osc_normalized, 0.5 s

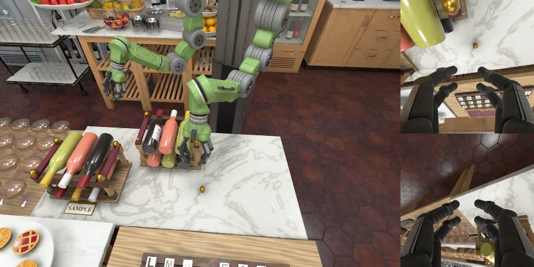R 495 -425 179, 35 -19 -92, 6 98 -18, 27, tips 18 -21 147, 18 21 147, -18 21 147, -18 -21 146. L 653 162 216, 29 6 -96, -22 97 0, 37, tips 18 27 147, 18 -27 147, -18 -27 147, -18 27 147. Base. Camera 1026 397 809, -60 -34 -73, -50 87 0

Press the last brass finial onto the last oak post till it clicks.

[0.000, 0.003, 0.001, 0.000, 0.000, 0.000, 0.58, 0.000, 0.000, 0.000, 0.000, 0.000, 0.000, 0.000, 0.000, 0.000, 0.000, 0.000, 0.000, 0.070, 0.209, -0.625, 0.001, -0.006, -0.095, 0.40, 0.000, 0.000, 0.000, 0.000, 0.000, 0.000, 0.000, 0.000, 0.000, 0.000, 0.000, 0.000, 0.000, 0.000, 0.000]
